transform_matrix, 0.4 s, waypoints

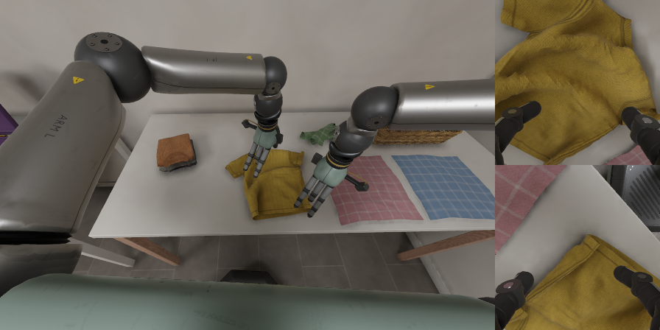R 427 -218 115, 1 0 -100, -78 63 0, 81, tips 0 -54 145, 23 101 131, 0 45 147, -23 102 129. L 562 -53 124, 9 -8 -99, 80 -58 12, 82, tips 0 55 145, 23 -101 131, 0 -45 146, -23 -103 129. Base. Camera 130 1 612, 61 3 -79, 4 -100 0
right matrix: -0.626 -0.779 0.007 0.427 -0.779 0.626 0.005 -0.218 -0.008 -0.002 -1.000 0.115; gripper: 0.081; thumb: 0.000 -0.054 0.145; index: 0.023 0.101 0.131; middle: 0.000 0.045 0.147; ring: -0.023 0.102 0.129
left matrix: 0.589 0.803 0.089 0.562 0.808 -0.583 -0.083 -0.053 -0.015 0.121 -0.993 0.124; gripper: 0.082; thumb: 0.000 0.055 0.145; index: 0.023 -0.101 0.131; middle: 0.000 -0.045 0.146; ring: -0.023 -0.103 0.129
base: 0.000 0.000 0.000

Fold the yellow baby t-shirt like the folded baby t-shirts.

right matrix: -0.494 -0.869 0.002 0.426 -0.869 0.494 0.008 -0.213 -0.008 0.002 -1.000 0.109; gripper: 0.053; thumb: 0.000 -0.041 0.145; index: 0.023 0.103 0.130; middle: 0.000 0.030 0.147
left matrix: 0.428 0.901 0.070 0.526 0.904 -0.425 -0.051 -0.041 -0.016 0.085 -0.996 0.115; gripper: 0.053; thumb: 0.000 0.041 0.145; index: 0.023 -0.103 0.129; middle: 0.000 -0.030 0.146; ring: -0.023 -0.102 0.130
